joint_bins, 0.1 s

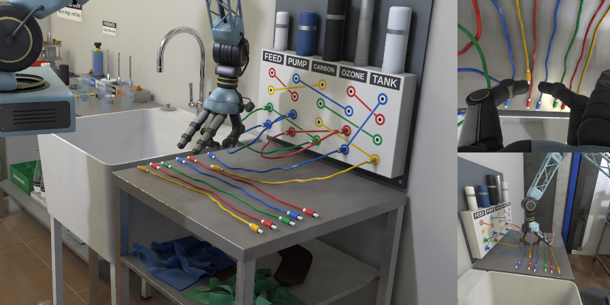R joints 3 47 25 110 -32 35 -157, 632 174 930, -7 -2 -100, -93 -36 7, 15, tips 0 -21 157, 30 124 158, 0 18 160, -30 125 156. Torso joints 632. Base. Camera -33 -1335 1436, 40 87 -30, 91 -40 5

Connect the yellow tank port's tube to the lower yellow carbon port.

128 128 128 127 128 129 128 26 128 128 128 128 128 128 128 128 128 128 128 128 128 128 128 128
